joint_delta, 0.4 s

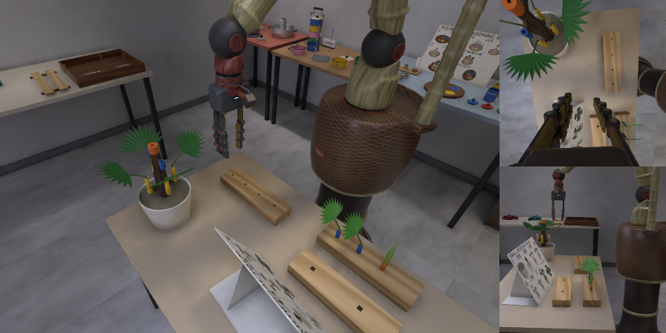R joints -10 13 28 91 0 46 83, 596 97 377, 2 0 -100, -95 -30 -2, 44. Torso joints 318. Camera 797 706 827, -30 -71 -64, -92 39 0

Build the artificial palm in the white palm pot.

R402440548596503421591500
